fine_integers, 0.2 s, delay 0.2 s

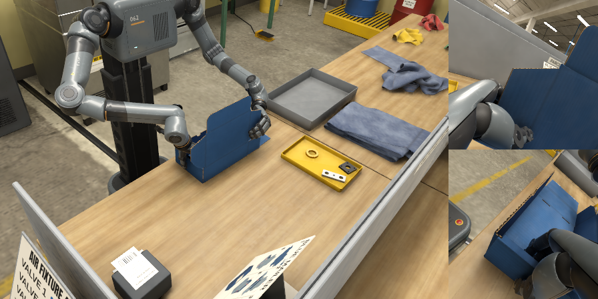R 502 -143 848, 1 -21 -98, -5 98 -21, 17, tips 17 41 122, 26 75 124, 6 74 123, -15 73 120. L 590 105 942, 12 -91 -39, -97 -3 -24, 0, tips 18 -41 123, 24 -56 124, 6 -52 125, -13 -49 122. Base. Camera 1296 -774 1804, -52 55 -65, 69 72 5
50209,-14296,84751,-757,31197,-3343,1727,1705,4085,12204,2609,7475,12409,560,7448,12335,-1492,7294,12042,59033,10510,94183,14604,-16523,12159,0,1757,-4107,12285,2428,-5583,12448,560,-5240,12512,-1269,-4862,12171,0,0,0

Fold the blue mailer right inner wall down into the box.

50419,-13863,84673,-734,30936,-4842,251,2099,6511,11142,2525,6457,12202,560,7270,12253,-1499,7168,12044,59034,10254,93222,14662,-16487,11928,0,1757,-6507,11185,2316,-3858,11651,560,-4280,11982,-1222,-4245,11855,4,0,0
